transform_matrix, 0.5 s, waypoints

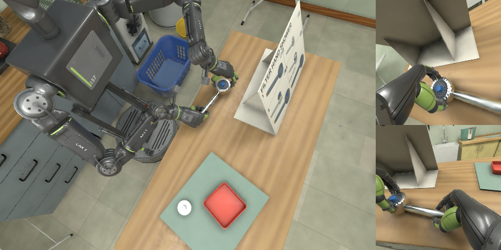R 505 63 17, 20 66 -72, 96 -29 0, 10, tips 15 30 124, 16 64 125, 6 45 63, -10 43 56, -22 42 51. L 545 203 47, 0 -1 -100, -91 -42 0, 62, tips 13 -8 124, 24 -84 125, 6 -85 125, -10 -42 56, -22 -42 51. Base. Camera 631 -249 783, -21 27 -94, 92 38 -9
right matrix: 0.207 0.958 0.198 0.505 0.694 -0.287 0.661 0.063 0.690 0.001 -0.724 0.017; gripper: 0.010; thumb: 0.015 0.030 0.124; index: 0.016 0.064 0.125; middle: 0.006 0.045 0.063; ring: -0.010 0.043 0.056; little: -0.022 0.042 0.051
left matrix: 0.419 -0.908 0.002 0.545 -0.908 -0.419 -0.012 0.203 0.012 0.003 -1.000 0.047; gripper: 0.062; thumb: 0.013 -0.008 0.124; index: 0.024 -0.084 0.125; middle: 0.006 -0.085 0.125; ring: -0.010 -0.042 0.056; little: -0.022 -0.042 0.051
base: 0.000 0.000 0.000

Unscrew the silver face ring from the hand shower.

right matrix: 0.207 0.958 0.198 0.504 0.693 -0.286 0.661 0.064 0.690 0.000 -0.723 0.016; gripper: 0.000; thumb: 0.018 0.039 0.122; index: 0.017 0.055 0.123
left matrix: 0.965 -0.263 0.005 0.546 -0.263 -0.965 -0.006 0.202 0.006 0.004 -1.000 0.047; gripper: 0.047; thumb: 0.019 -0.045 0.117; index: 0.022 -0.065 0.123; middle: 0.006 -0.066 0.121; ring: -0.010 -0.043 0.056; little: -0.021 -0.041 0.051
